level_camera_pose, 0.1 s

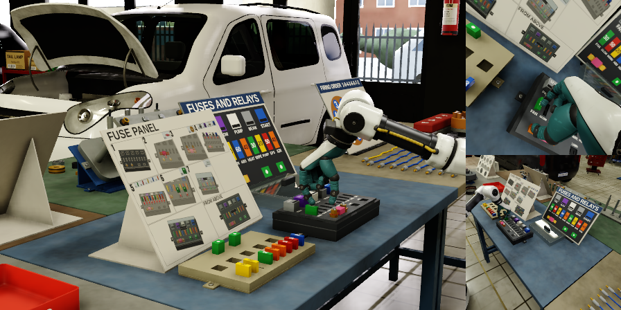R 202 373 1400, 15 98 -10, -82 18 55, 22, tips 14 20 124, 15 70 124, 7 43 74, -10 40 66, -21 39 59. Base. Camera 457, 0 19 98, 100 -1 0
R551593600515598490418518555022t500500500i500500500m500500500r500500500l500500500 B500500500

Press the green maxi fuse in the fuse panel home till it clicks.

R551598600516598489419520555024t500499500i499504501
